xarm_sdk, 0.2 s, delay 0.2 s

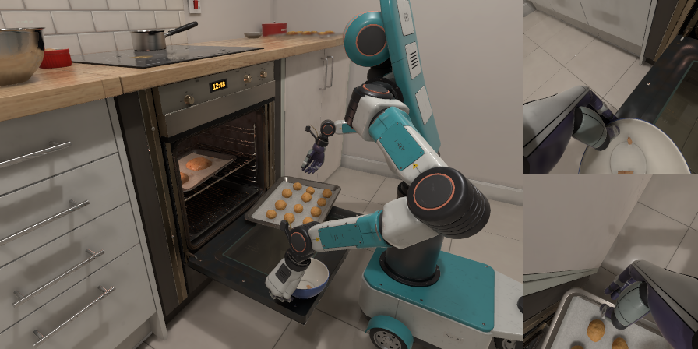R 556 -287 71, 28 75 -59, 8 -63 -77, 17, tips 15 31 122, 21 64 123, 4 64 123, -12 65 120, -28 66 108. L 271 422 55, 12 -49 -86, -39 -82 42, 3, tips 15 -39 121, 20 -56 121, 5 -56 122, -13 -50 119, -28 -53 107. Camera -61 1005 734, 50 -75 -44, -84 -55 -3
right.set_servo_cartesian([555.8, -287.2, 70.7, -127.7, -13.9, -10.1])
right.set_gripper_position(159)
right.move_thumb(15.0, 31.2, 121.6)
right.move_index(20.7, 63.6, 122.9)
right.move_middle(4.2, 63.8, 122.7)
right.move_ring(-12.2, 64.9, 119.7)
right.move_little(-27.5, 66.2, 107.7)
left.set_servo_cartesian([271.2, 422.0, 55.4, 154.0, -16.7, -17.3])
left.set_gripper_position(24)
left.move_thumb(14.7, -38.5, 121.4)
left.move_index(20.4, -56.2, 121.4)
left.move_middle(5.3, -56.1, 122.4)
left.move_ring(-13.1, -50.3, 119.2)
left.move_little(-27.7, -53.1, 106.7)

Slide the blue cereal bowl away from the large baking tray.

right.set_servo_cartesian([555.7, -287.2, 70.6, -127.7, -13.9, -10.1])
right.set_gripper_position(162)
right.move_thumb(15.1, 31.0, 121.6)
right.move_index(20.7, 63.8, 122.7)
right.move_little(-27.6, 66.8, 107.6)
left.set_servo_cartesian([270.4, 421.0, 51.4, 153.9, -16.4, -17.3])
left.set_gripper_position(0)
left.move_thumb(17.8, -59.7, 111.3)
left.move_index(20.4, -44.3, 117.4)
left.move_middle(5.3, -49.3, 119.5)
left.move_ring(-12.2, -48.8, 118.4)
left.move_little(-27.7, -53.0, 106.7)
